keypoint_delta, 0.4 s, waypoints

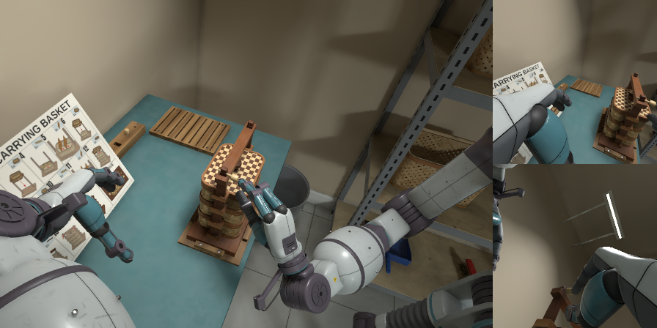R 77 548 480, -62 -8 78, 1 -100 -9, 10, tips 21 36 153, 23 80 155, 9 54 93. L -153 539 382, 55 81 21, 35 0 -93, 119, tips 21 26 145, 30 -142 146, 5 -143 148. Base. Camera 795, 10 69 71, 99 -15 0

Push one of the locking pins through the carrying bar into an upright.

R493496503502509502502499502t500500500i500500500m500500500 L500500500t501500500i500500500m500501500 B500500500
